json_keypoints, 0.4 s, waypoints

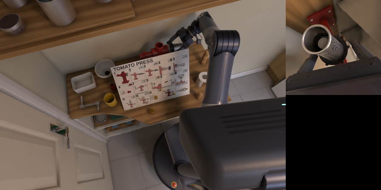R 591 -1 165, -9 80 -60, -99 -1 14, 96. Base. Camera -20 281 974, 41 -4 -91, -25 -97 -7
{"arm": {"points": [601.6, -96.9, 237.0, 648.1, -1.0, 156.9, 533.0, -1.7, 173.6]}, "base": [0.0, 0.0, 0.000]}

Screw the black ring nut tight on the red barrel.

{"arm": {"points": [546.9, -97.1, 224.5, 635.6, -1.3, 197.3, 539.8, -2.0, 131.3]}, "base": [0.0, 0.2, 0.000]}
